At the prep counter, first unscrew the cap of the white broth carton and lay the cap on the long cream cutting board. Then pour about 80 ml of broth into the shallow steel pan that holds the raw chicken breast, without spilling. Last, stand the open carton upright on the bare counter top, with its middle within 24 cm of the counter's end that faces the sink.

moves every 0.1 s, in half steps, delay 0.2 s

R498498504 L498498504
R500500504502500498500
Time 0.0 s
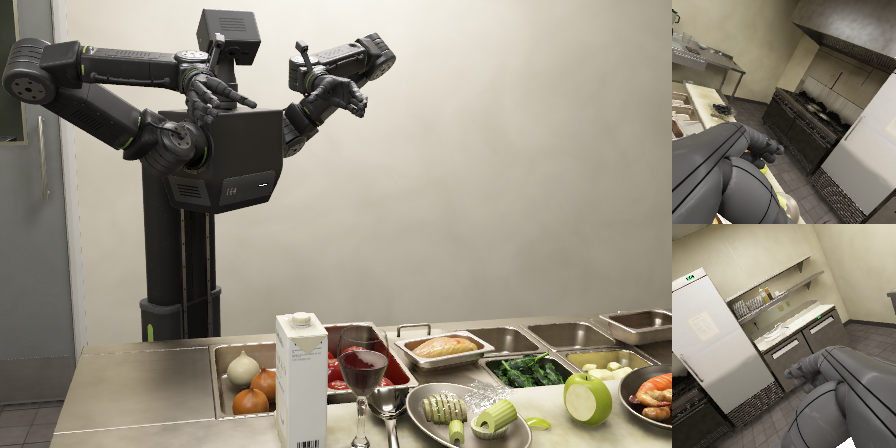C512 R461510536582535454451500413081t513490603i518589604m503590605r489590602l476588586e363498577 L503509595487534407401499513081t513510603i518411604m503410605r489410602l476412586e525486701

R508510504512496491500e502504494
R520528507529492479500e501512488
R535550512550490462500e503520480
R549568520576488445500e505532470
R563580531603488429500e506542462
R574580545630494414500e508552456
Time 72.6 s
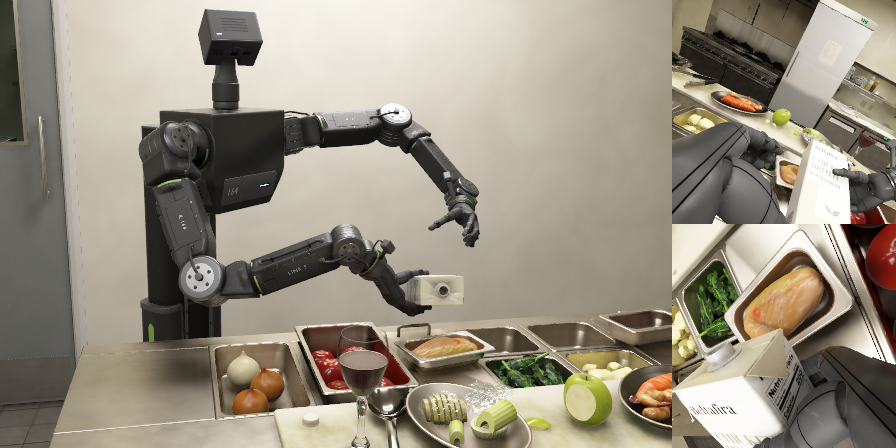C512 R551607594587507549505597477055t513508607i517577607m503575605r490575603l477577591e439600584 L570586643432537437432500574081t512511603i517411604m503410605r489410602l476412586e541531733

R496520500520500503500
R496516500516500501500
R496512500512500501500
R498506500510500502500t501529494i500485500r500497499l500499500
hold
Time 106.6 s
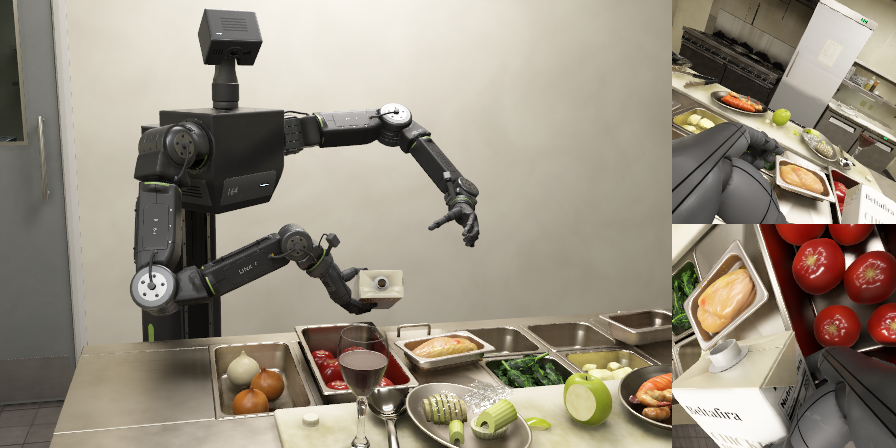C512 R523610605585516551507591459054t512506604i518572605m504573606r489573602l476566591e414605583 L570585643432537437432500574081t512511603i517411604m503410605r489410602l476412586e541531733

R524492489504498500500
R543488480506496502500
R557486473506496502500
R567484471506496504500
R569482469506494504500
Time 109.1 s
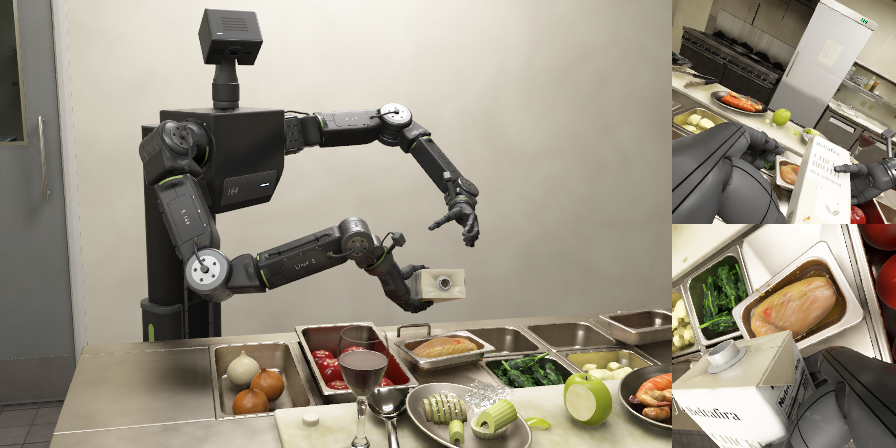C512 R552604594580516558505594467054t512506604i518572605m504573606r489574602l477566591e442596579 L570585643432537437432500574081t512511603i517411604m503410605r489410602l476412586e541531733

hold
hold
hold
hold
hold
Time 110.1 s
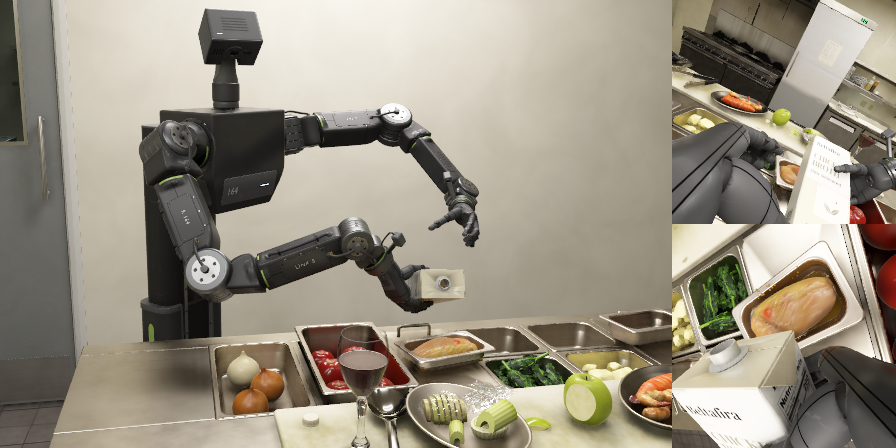C512 R552604594580516558505594467054t512506604i518572605m504573606r489574602l476566591e442596579 L570585643432537437432500574081t512511603i517411604m503410605r489410602l476412586e541531733

hold
hold
hold
hold
hold
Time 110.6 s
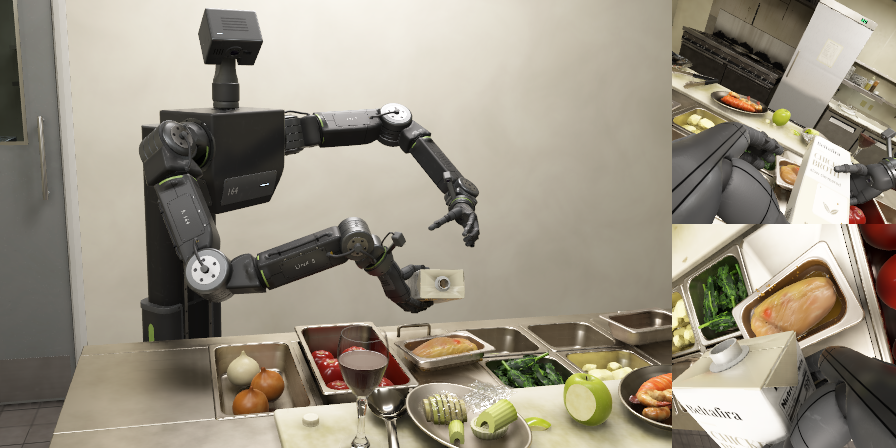C512 R552604594580516558505594467054t512506604i518572605m504573606r489574602l477566591e442596579 L570585643432537437432500574081t512511603i517411604m503410605r489410602l476412586e541531733

hold
hold
hold
hold
hold
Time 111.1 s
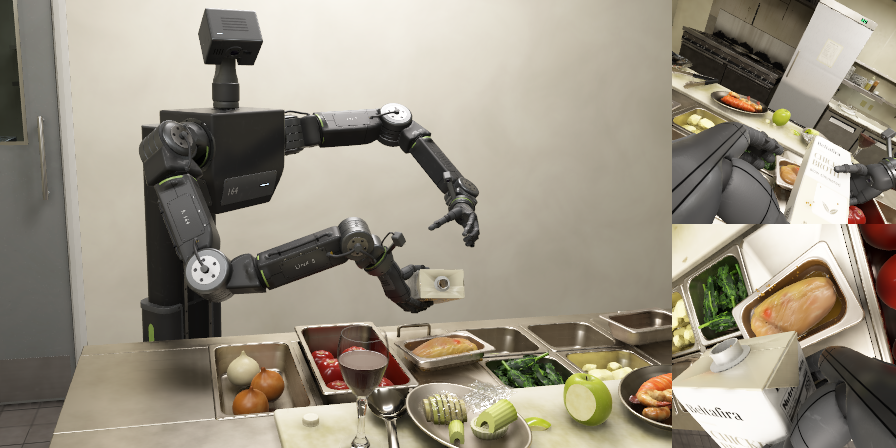C512 R552604594580516558505594467054t512506604i518572605m504573606r489574602l477566591e442596579 L570585643432537437432500574081t512511603i517411604m503410605r489410602l476412586e541531733

hold
hold
hold
hold
hold
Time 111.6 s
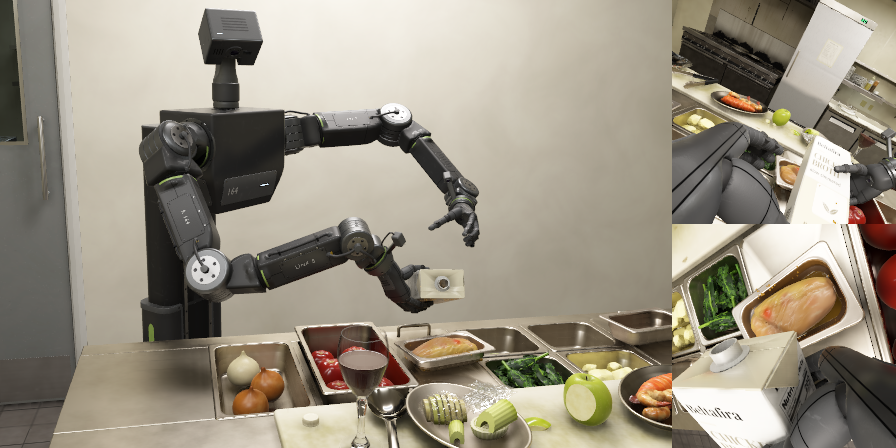C512 R552604594580516558505594467054t512506604i518572605m504573606r489574602l477566591e442596579 L570585643432537437432500574081t512511603i517411604m503410605r489410602l476412586e541531733

hold
hold
hold
hold
hold
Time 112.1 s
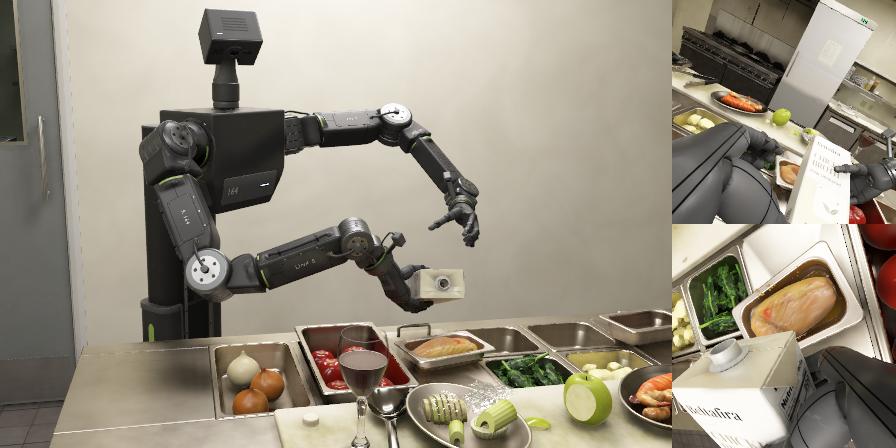C512 R552604594580516558505594467054t512506604i518572605m504573606r489574602l476566591e442596579 L570585643432537437432500574081t512511603i517411604m503410605r489410602l476412586e541531733

hold
hold
hold
hold
hold
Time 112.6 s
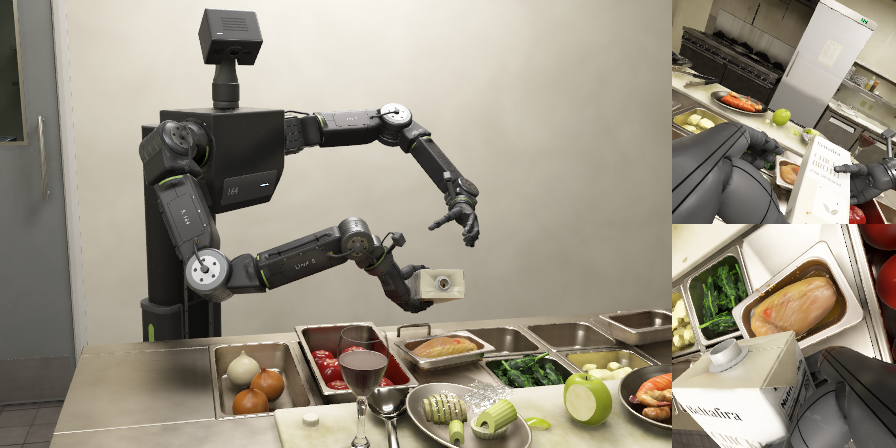C512 R552604594580516558505594467054t512506604i518572605m504573606r489574602l477566591e442596579 L570585643432537437432500574081t512511603i517411604m503410605r489410602l476412586e541531733

hold
hold
hold
hold
hold
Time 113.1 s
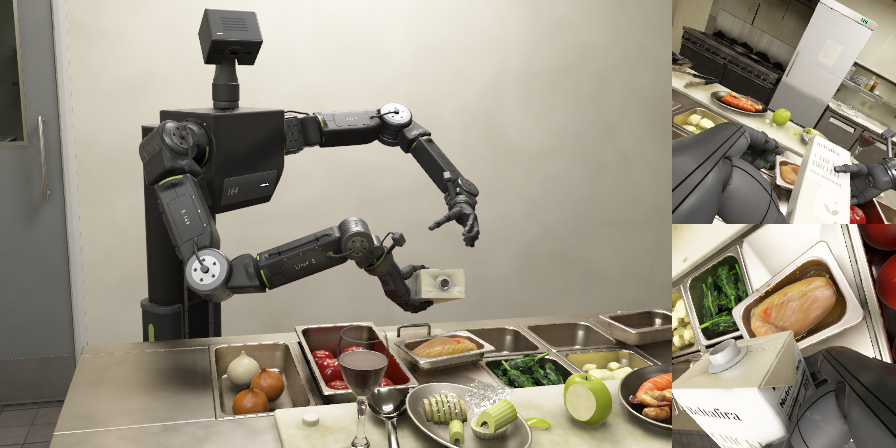C512 R552604594580516558505594467054t512506604i518572605m504573606r489574602l477566591e442596579 L570585643432537437432500574081t512511603i517411604m503410605r489410602l476412586e541531733

hold
hold
hold
hold
hold
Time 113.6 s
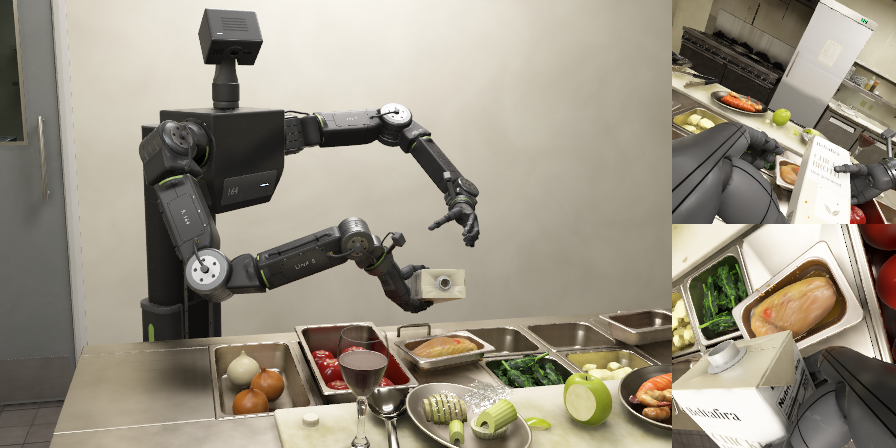C512 R552604594580516558505594467054t512506604i517572605m504573606r489574602l477566591e442596579 L570585643432537437432500574081t512511603i517411604m503410605r489410602l476412586e541531733

hold
hold
hold
hold
hold
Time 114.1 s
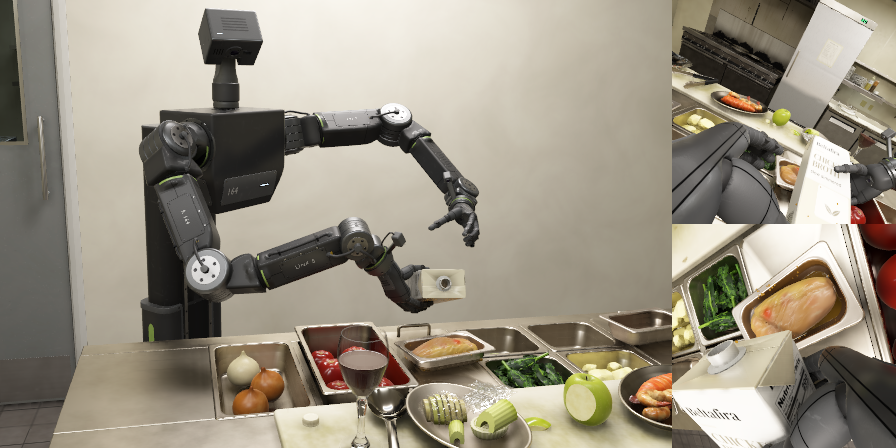C512 R552604594580516558505594467054t512506604i517572605m504573606r489574602l477566591e442596579 L570585643432537437432500574081t512511603i517411604m503410605r489410602l476412586e541531733

hold
hold
hold
hold
hold
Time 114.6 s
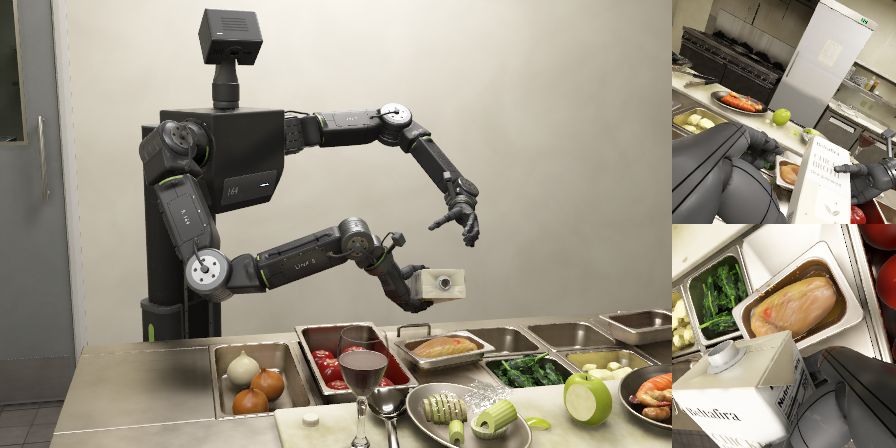C512 R552604594580516558505594467054t512506604i517572605m504573606r489574602l477566591e442596579 L570585643432537437432500574081t512511603i517411604m503410605r489410602l476412586e541531733

hold
hold
hold
hold
hold
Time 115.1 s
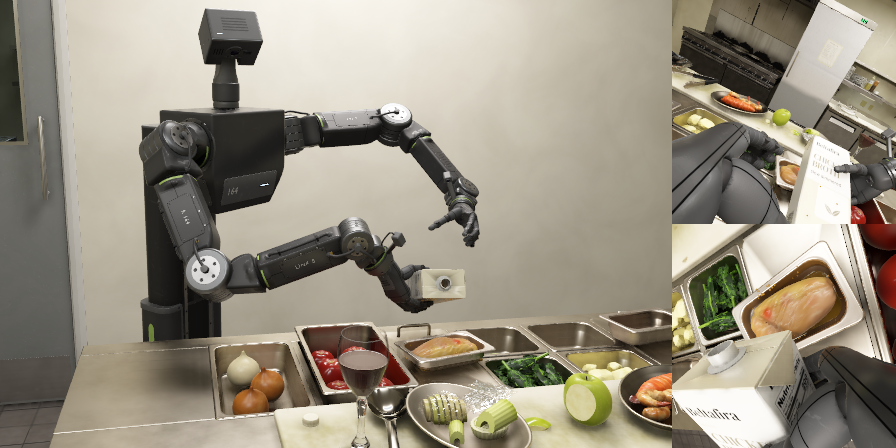C512 R552604594580516558505594467054t512506604i517572605m504573606r489574602l477566591e442596579 L570585643432537437432500574081t512511603i517411604m503410605r489410602l476412586e541531733

hold
hold
hold
hold
hold
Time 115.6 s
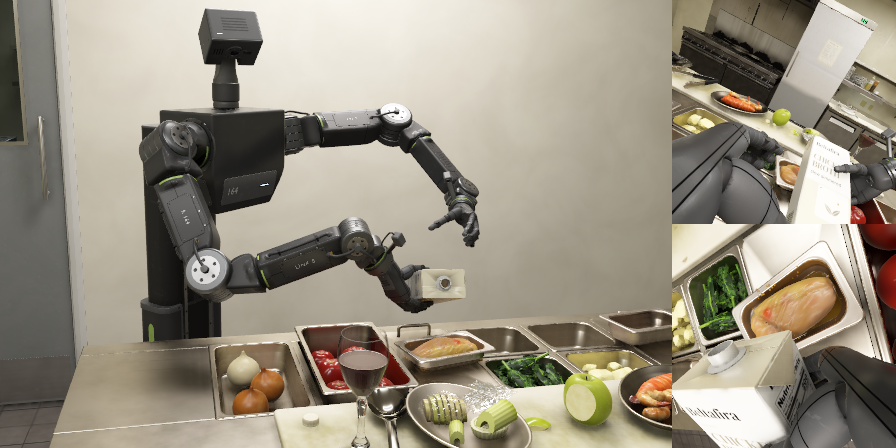C512 R552604594580516558505594467054t512506604i517572605m504573606r489574602l477566591e442596579 L570585643432537437432500574081t512511603i517411604m503410605r489410602l476412586e541531733

hold
hold
hold
hold
hold
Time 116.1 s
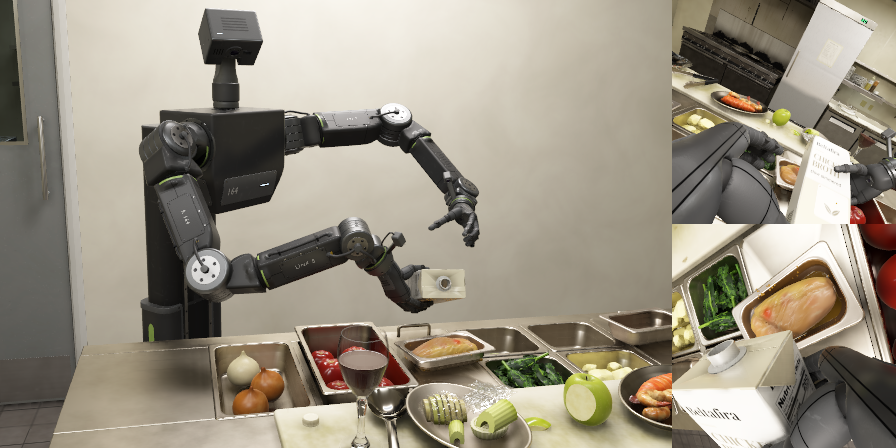C512 R552604594580516558505594467054t512506604i517572605m504573606r489574602l477566591e442596579 L570585643432537437432500574081t512511603i517411604m503410605r489410602l476412586e541531733

hold
hold
hold
hold
hold
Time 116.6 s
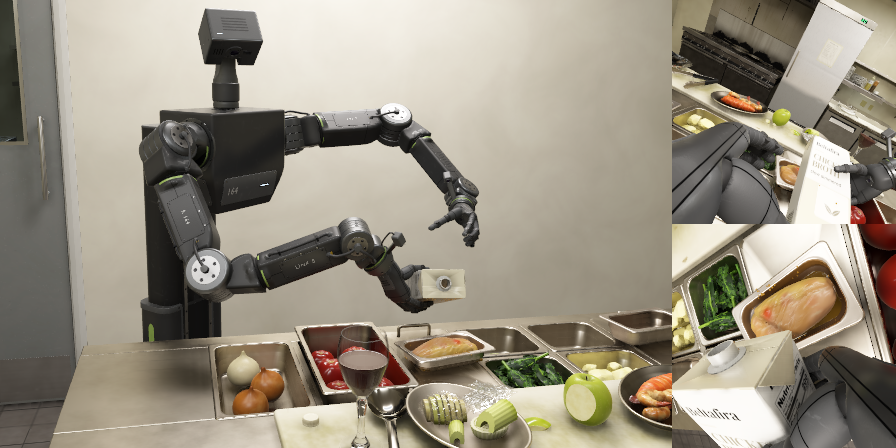C512 R552604594580516558505594467054t512506604i517572605m504573606r489574602l477566591e442596579 L570585643432537437432500574081t512511603i517411604m503410605r489410602l476412586e541531733

hold
hold
hold
hold
R494496500506500498500
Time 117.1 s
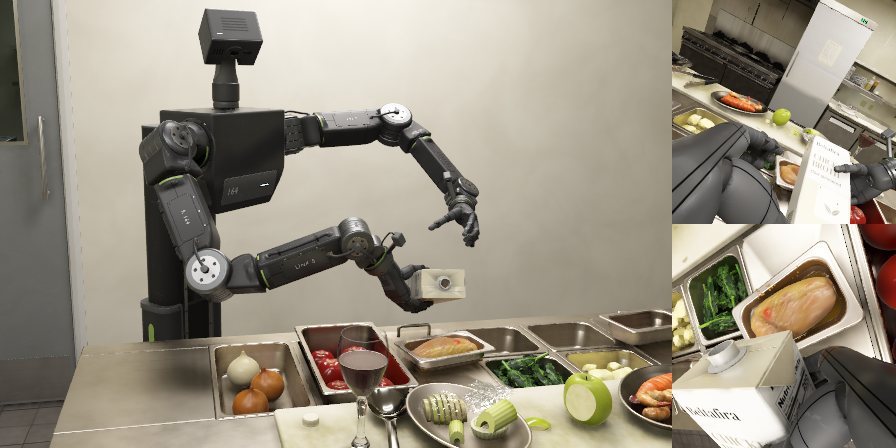C512 R552604594580516558505594467054t512506604i517572605m504573606r489574602l477566591e442596579 L570585643432537437432500574081t512511603i517411604m503410605r489410602l476412586e541531733

R494498500510502496500
R494504500514502497500
R494510502516502499500
R496514502518500503500
R496518502520500503500
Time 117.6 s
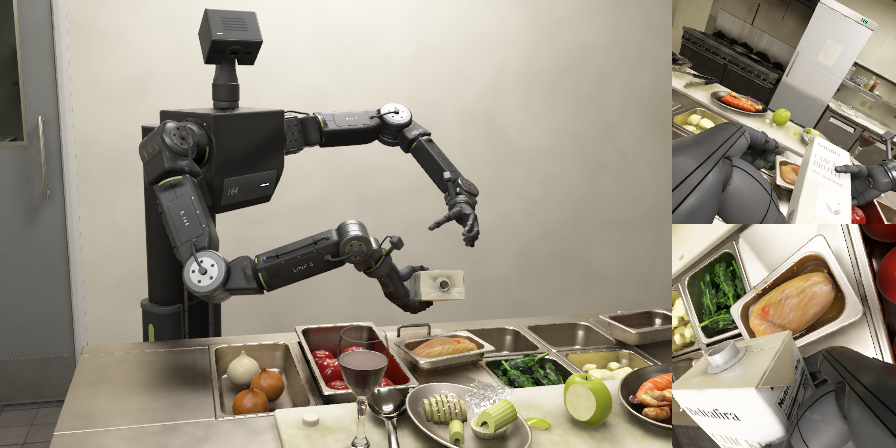C512 R551605594581511558506596473054t512506604i517572605m504573606r489574602l476566591e441597580 L570585643432537437432500574081t512511603i517411604m503410605r489410602l476412586e541531733

R496518502522500503500
R496520500522500503500
R496518500520500503500
R496516500518500503500
R496512500514500501500
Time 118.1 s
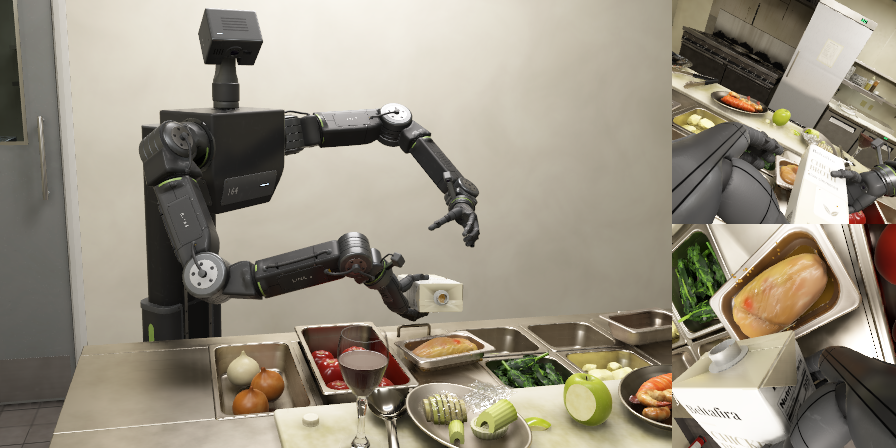C512 R551610594580505559503599488054t512506604i518573605m504573606r489574602l477565591e441598582 L570585643432537437432500574081t512511603i517411604m503410605r489410602l476412586e541531733

R498510500510500502500
R498506500508500502500
hold
R496498500
hold
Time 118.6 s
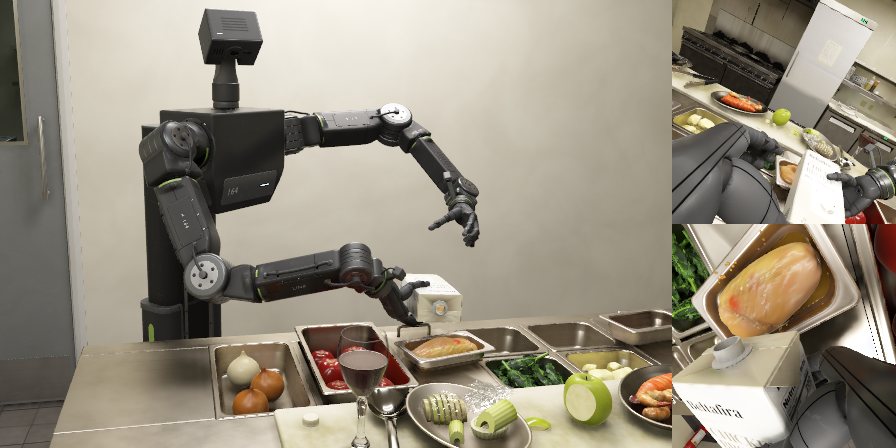C512 R551612594580501560501600496054t513506604i517573605m503573606r489573602l477565591e442598583 L570585643432537437432500574081t512511603i517411604m503410605r489410602l476412586e541531733

hold
hold
hold
hold
R496498500504494496500
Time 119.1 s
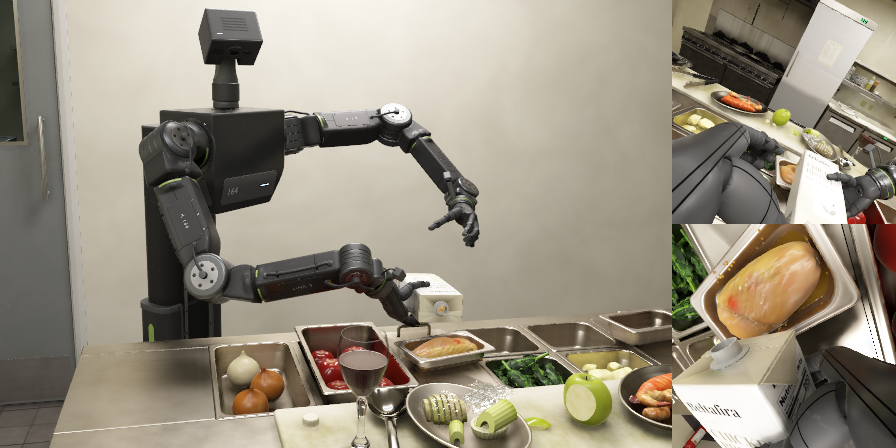C512 R551612594580502560501600496054t513506604i517573605m503573606r489573602l477565591e441598583 L570585643432537437432500574081t512511603i517411604m503410605r489410602l476412586e541531733

R496500502508488494500
R498498502512490495500
R498492500514494497500
R498490498514498499500
R496490498512500501500
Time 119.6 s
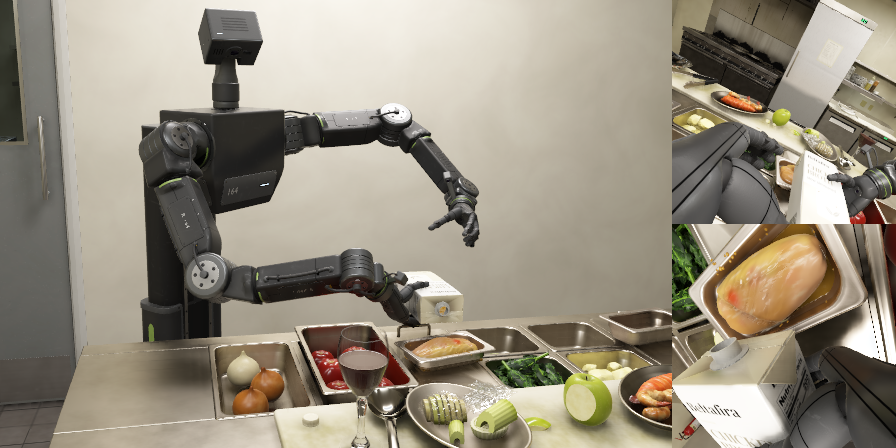C512 R551612595577495564504600503054t513506604i517573605m503573606r489573602l477565591e442598583 L570586643432537437432500574081t512511603i517411604m503410605r489410602l476412586e541531733

R496490498512500501500
R496490498510500502500
hold
hold
Rt500525496i500488499
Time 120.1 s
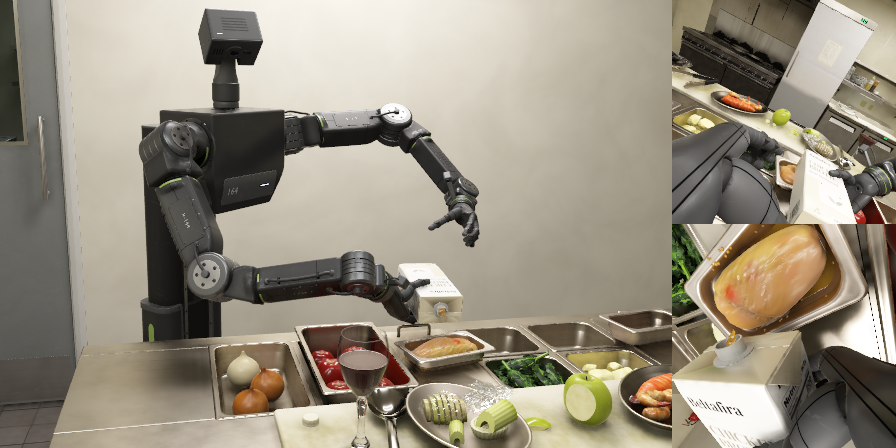C512 R551610594577492563503600510054t514506604i517573605m503573606r489573602l477565592e443598583 L570585643432537437432500574081t512511603i517411604m503410605r489410602l476412586e541531733

hold
hold
Rt500524497
Rt500522498i500489500m500486498r501497500
Rt499520498i500490500m500487498
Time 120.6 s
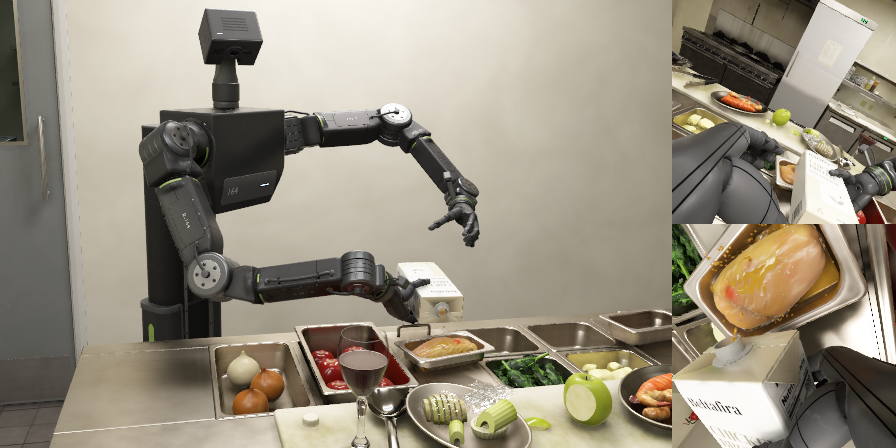C512 R551610594577492564503599510054t514506604i517573605m503573606r489573602l477565592e443598583 L570585643432537437432500574081t512511603i517411604m503410605r489410602l476412586e541531733

hold
Rt500526496i500487499m500485497
R498496500504500500500t500529495i500485499
R498494500506500500500t500530495m501484497r500496500
hold
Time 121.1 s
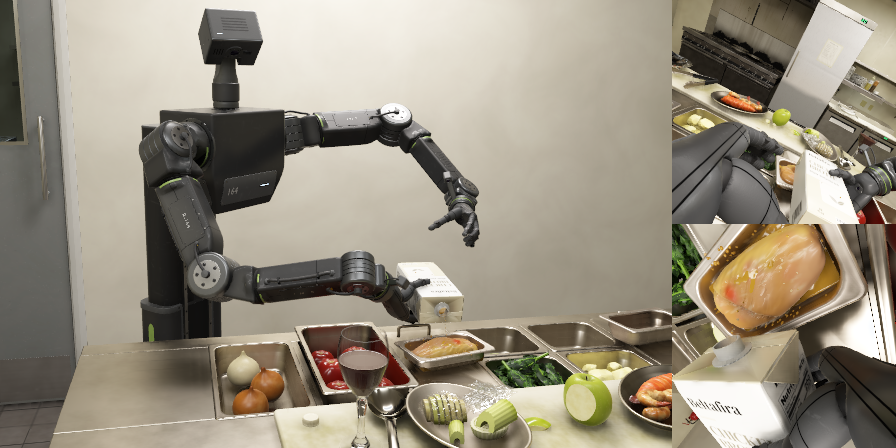C512 R551610594577492563502599510054t514506604i517573605m503573606r490573602l477565592e443598583 L570585643432537437432500574081t512511603i517411604m503410605r489410602l476412586e541531733

Rt500529495
R496498500502500500500t500528495i500486499m500485497
hold
Rt500527495i500487499r500497500
Rt500526496
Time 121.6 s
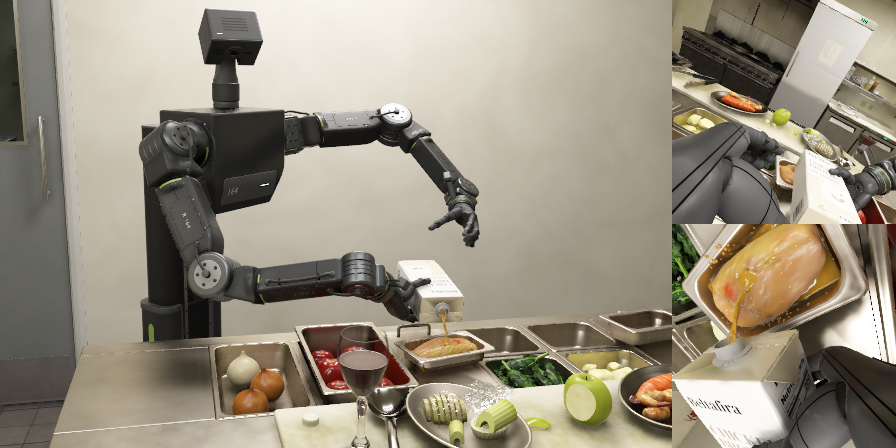C512 R551610594577490563502599513054t515506604i517573605m503573606r489573602l477565592e444598584 L570585643432537437432500574081t512511603i517411604m503410605r489410602l476412586e541531733

Rt499524497i500488500m500486498
Rt499521498i500489500
Rt499519498i500490500m501487498
Rr501498500
Rt499526496i500487499m501485497r501497500
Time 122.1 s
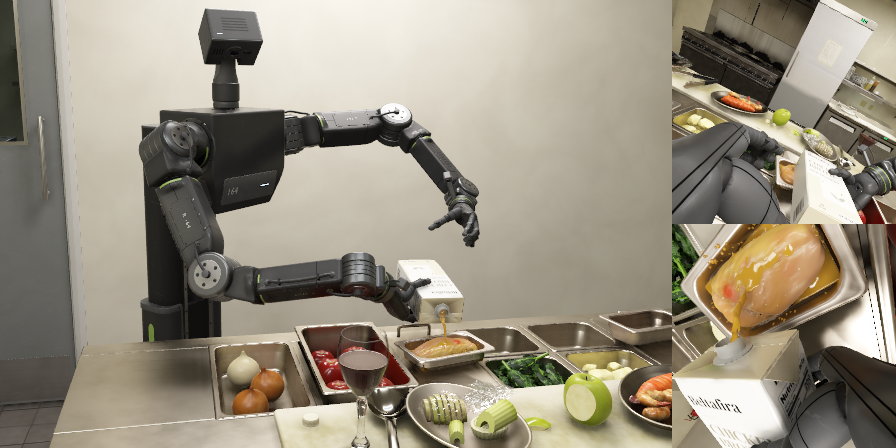C512 R551610594577490563502599513054t515506605i517573605m503573606r489573602l477564592e444598584 L570585643432537437432500574081t512511603i517411604m503410605r489410602l476412586e541531733

Rt500531494i500484499m500484497r500496500
hold
hold
Rt499529495i500485499
Rt499526496i500487499m501485497r501497500
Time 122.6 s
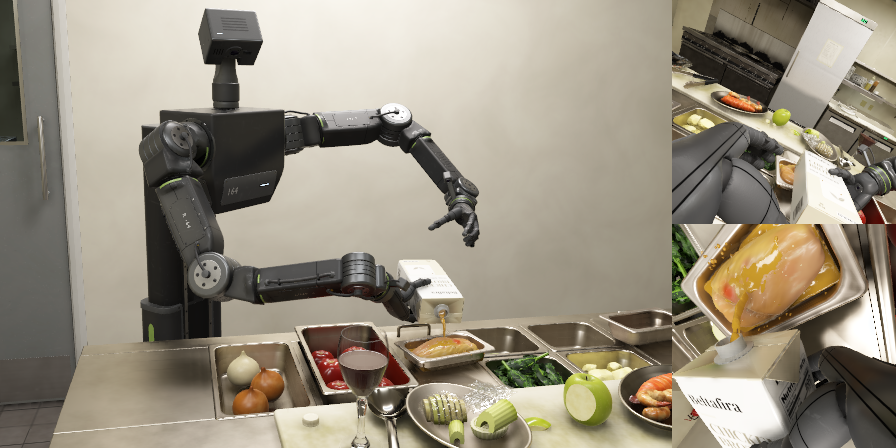C512 R551610594577490563502599513054t515507604i517573605m503573606r489573602l477564592e444598584 L570585643432537437432500574081t512511603i517411604m503410605r489410602l476412586e541531733

Rt499523497i500488500m501486498
Rt498520498i500490500m501487498
R496498500498500500500t498519498r500498500
R496500500492500498500
R496504502488500497500t499528495i500486499m500485497r500497500
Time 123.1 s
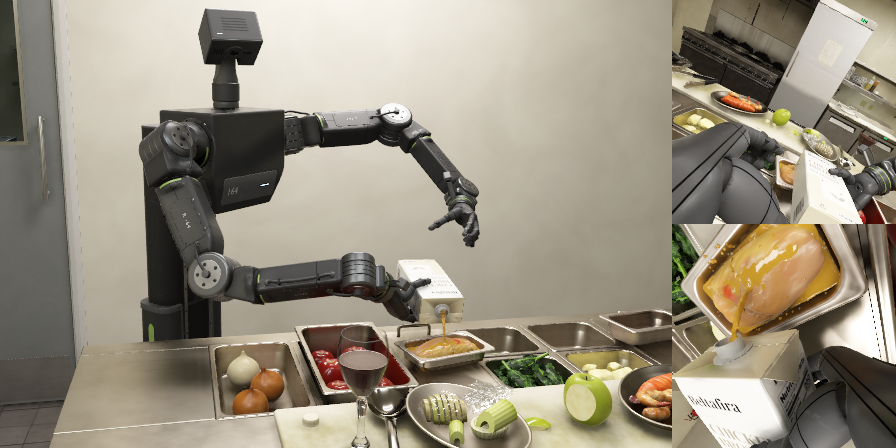C512 R551610594577490563502599512054t515506605i517574605m503573606r489573602l477564592e444598584 L570585643432537437432500574081t512511603i517411604m503410605r489410602l476412586e541531733

R496508502482500497500t500532494i500483499m500484497r500496500
R496508502480500495500
R496502502476500495500i500484499
R496494500474500495500t499530494
R498482500474500495500t499529495i500485499
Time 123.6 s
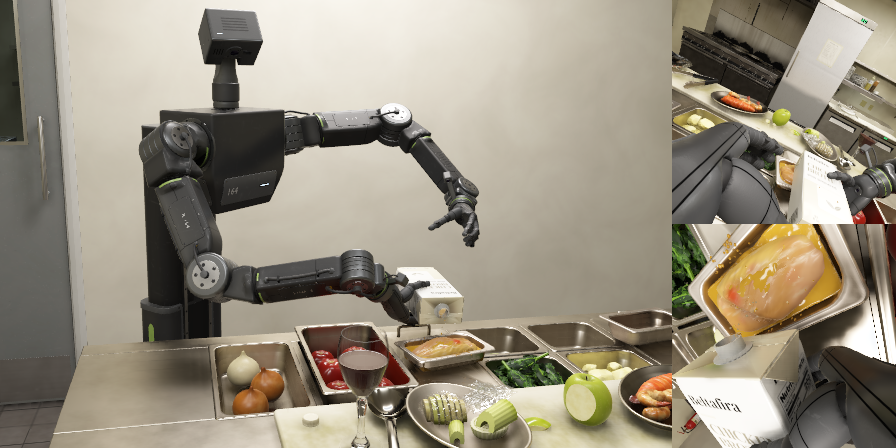C512 R551612595577497564505600499054t515507605i517573605m503573606r489572602l477564592e442598583 L570585643432537437432500574081t512511603i517411604m503410605r489410602l476412586e541531733

R498472500474500495500t499527496i500486499m501485497r501497500
R498468500474500495500t499524496i500488499m501486497
R496468498476500495500t500522497i500489499r500498500
R496472498480500495500t500521498i500490500m500487498r500498500
R498478498484500497500t500523498i500489500m500486498
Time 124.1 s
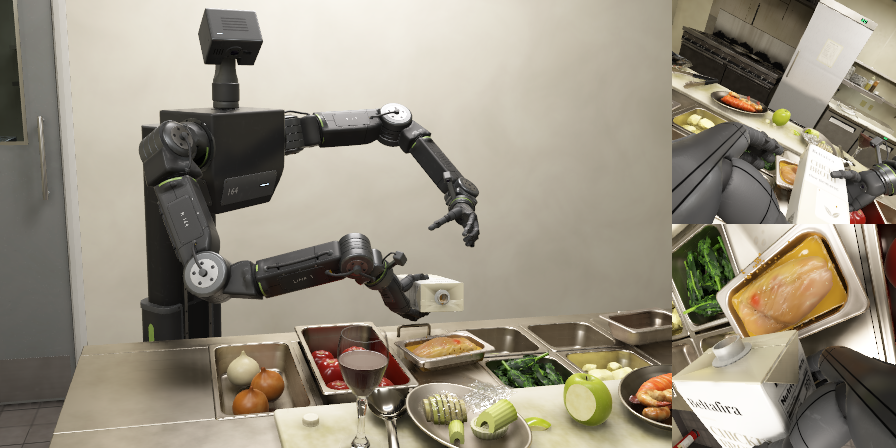C512 R551607594577508564508597478054t514506604i517573605m503573606r490573602l477565592e442597581 L570585643432537437432500574081t512511603i517411604m503410605r489410602l476412586e541531733

R498484500488500497500t501524497
R498490498t502528495i500486499m500485497r500497500e504492490
Rt503535492i500482498m500483496r500496500
R496496500500500500500t503536492
R496496500t502534492i500483498
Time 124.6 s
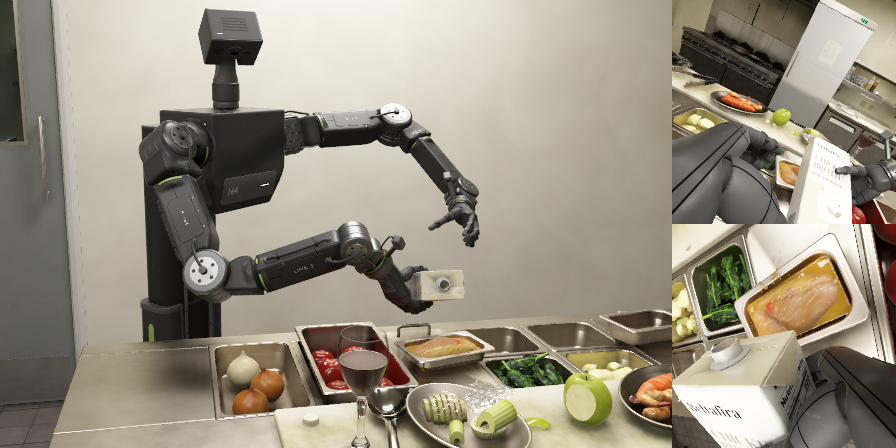C512 R551605594577512563510594469054t513506604i517573605m503573606r489574602l477565591e442596579 L570585643432537437432500574081t512511603i517411604m503410605r489410602l476412586e541531733

Rt502532494i500484499
Rt502528495i500486499m501484497r500497500
Rt501522497i500489499m501486497
Rt501520498i500491500m501487498r500498500
Rt501517499i500492500m500488498
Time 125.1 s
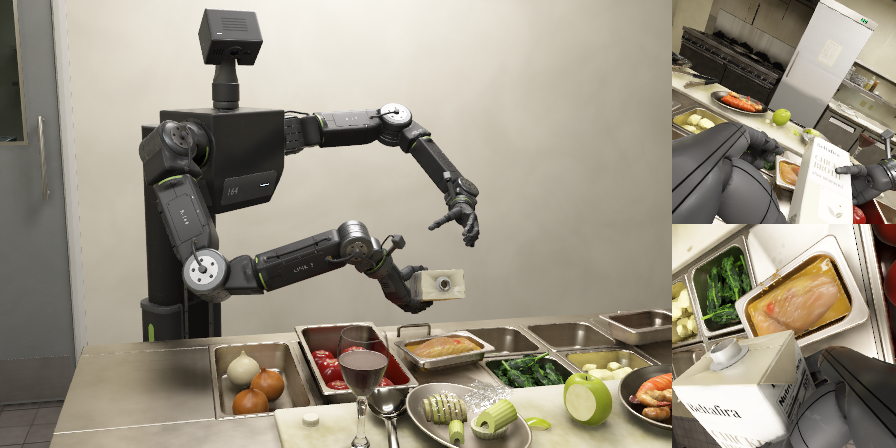C512 R551605594577513563510594468054t513506604i517573605m503573606r489574602l477565591e442596579 L570585643432537437432500574081t512511603i517411604m503410605r489410602l476412586e541531733

Rt501516499i500493500
Rt502522498i500490500m500487498
Rt503532494i500485499m500484497r500496500
Rt503538491i500482498m500482496
hold
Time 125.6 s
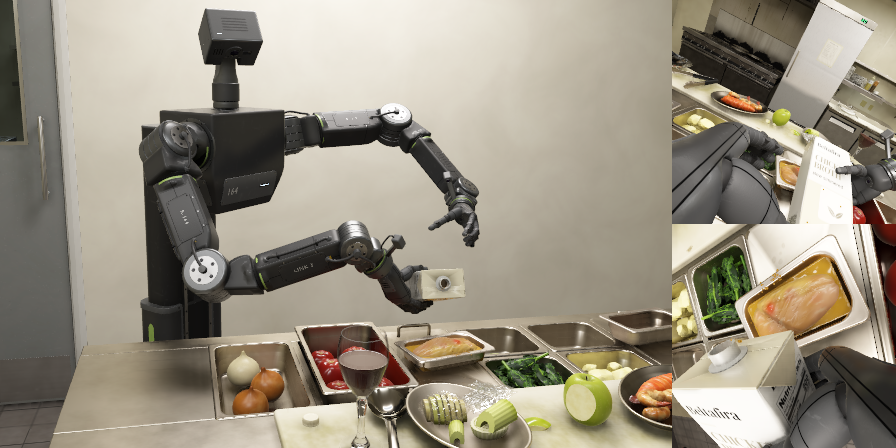C512 R551605594577513563510594469054t512506604i518572605m503573606r489574602l477565591e442596579 L570585643432537437432500574081t512511603i517411604m503410605r489410602l476412586e541531733

Rt503535492m501483496
Rt503531494i499484499m501484497
Rt502526496i499487499m500485497r501497500
Rt501520498i500490500m500487498r500498500
Rt501516499i500492500m500488498
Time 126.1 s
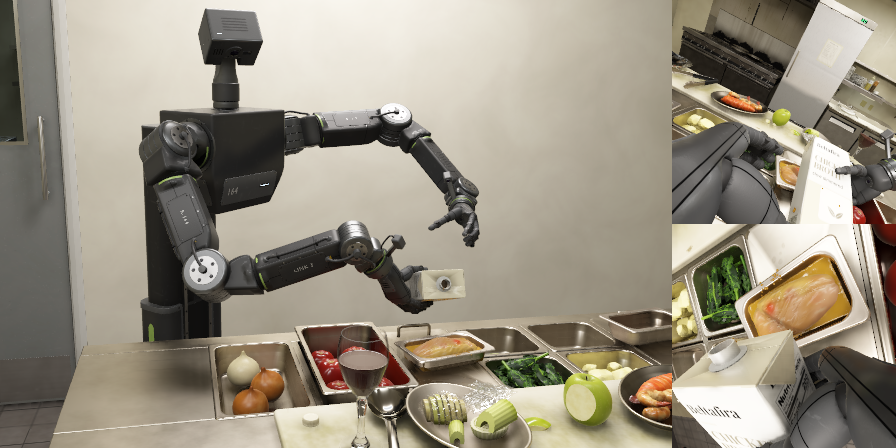C512 R551605594577513563510594469054t512506604i517573605m503573606r489574602l477565591e442596579 L570585643432537437432500574081t512511603i517411604m503410605r489410602l476412586e541531733

Rt501514499i500493500r500499500
Rt501517499i500492500
Rt502528496i500487499m500485497r500497500
Rt504539490i500481497m501482496r500496500
Rt504540490i499480497
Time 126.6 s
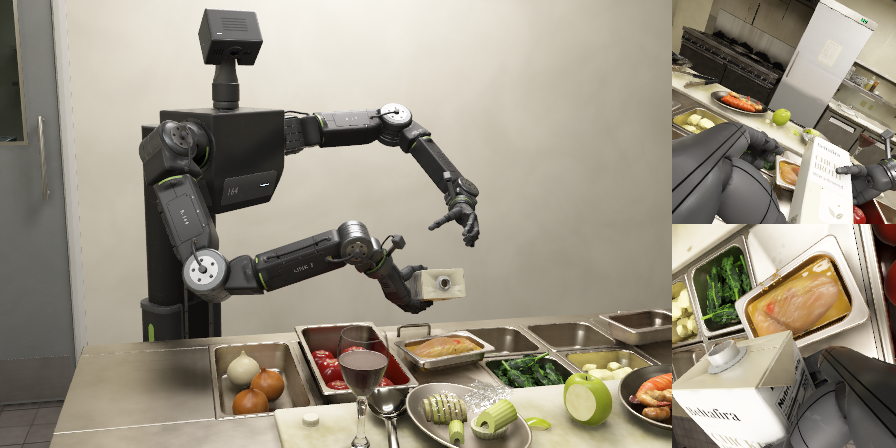C512 R551605594577513563510594469055t511505604i518573606m503573606r489574602l477566591e442596579 L570585643432537437432500574081t512511603i517411604m503410605r489410602l476412586e541531733

Rt504538491i499481498
Rt503533493i499483499m500483497
Rt502528495i500487499m500485497r500497500
Rt502521498i500490500m500487498r500498500
Rt501516499i500493500m500488498r500499500
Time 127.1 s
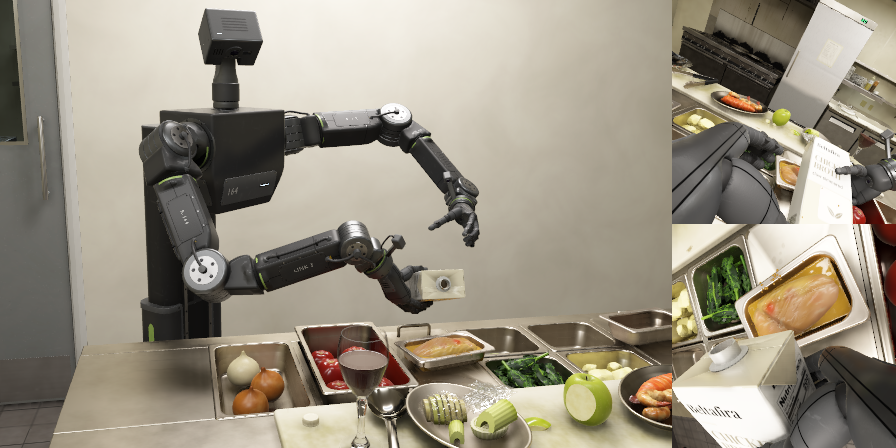C512 R551605594577513563510594469054t512507604i517573605m503573606r489574602l477566591e442596579 L570585643432537437432500574081t512511603i517411604m503410605r489410602l476412586e541531733

Rt501513499i500494500
Rt501515499i500493500
Rt502523497i500489499m500486497r500498500
Rt503535493i500483498m501483496r501496500
Rt504538491i499481498m501482496
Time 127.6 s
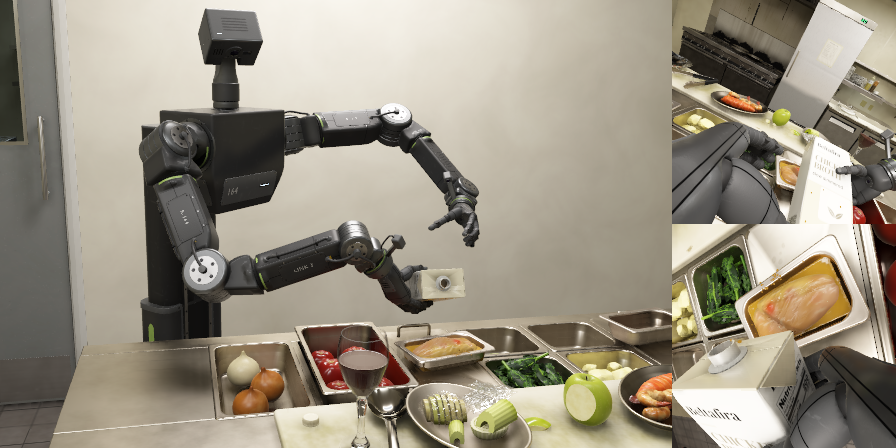C512 R551605594577513563510594469055t512505604i518573605m503573606r489574602l477566591e442596579 L570585643432537437432500574081t512511603i517411604m503410605r489410602l476412586e541531733

Rt503536492i499482498
Rt503533493i499484499m500483497
Rt503529495i500486499m500485497r500497500
Rt502523497i500489500m500486498r500498500
Rt501519498i500491500m500487498
